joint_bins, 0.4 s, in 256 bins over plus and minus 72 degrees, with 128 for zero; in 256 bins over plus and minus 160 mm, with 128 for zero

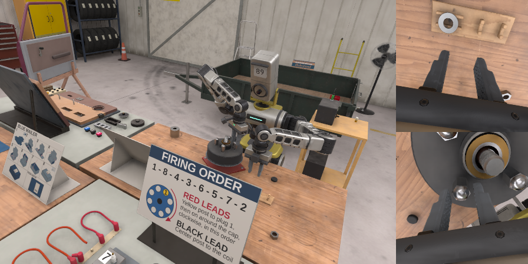R joints 144 17 -116 119 -43 66 109, 289 -34 170, -1 -1 -100, -50 -87 1, 32. L joints 104 37 -89 94 -78 98 -123, 459 150 150, 0 -1 -100, 2 100 -1, 36. Torso joints 321. Base. Camera 1434 422 865, -75 -46 -47, -55 83 6

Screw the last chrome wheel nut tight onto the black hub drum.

111 134 144 128 114 141 53 73 128 128 128 128 128 128 128 83 128 128 128 128
